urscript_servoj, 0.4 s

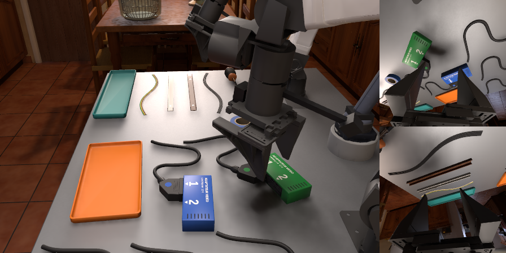R joints -2 -16 119 50 87 2, 331 -298 124, 46 4 -89, 5 100 7, 75. L joints 31 -14 118 70 89 -11, 224 206 111, 7 -7 -100, 67 74 0, 75. Camera 351 669 459, 3 -86 -51, -100 -2 -1
servoj([-0.0368, -0.2807, 2.0803, 0.8694, 1.5121, 0.0422]) # right
rq_move(0) # right
servoj([0.5438, -0.2423, 2.0631, 1.2239, 1.5471, -0.1889]) # left
rq_move(0) # left

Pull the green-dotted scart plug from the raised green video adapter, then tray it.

servoj([0.7904, -0.1972, 2.0653, 1.2559, 1.5866, -0.2130]) # left
